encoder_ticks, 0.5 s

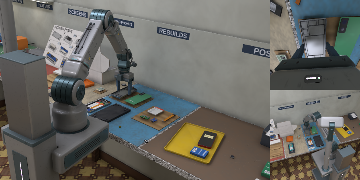R joints -11 46 -1 92 0 41 16, 614 96 31, 1 -2 -100, -10 -99 2, 75. Torso joints 506. Base. Camera -773 -832 771, 78 48 -40, 54 -84 3
1922,2575,2034,3096,2045,2519,2232,75,506,0,0,2048

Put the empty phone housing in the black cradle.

1925,2498,2031,3182,2046,2511,2231,72,506,0,0,2048
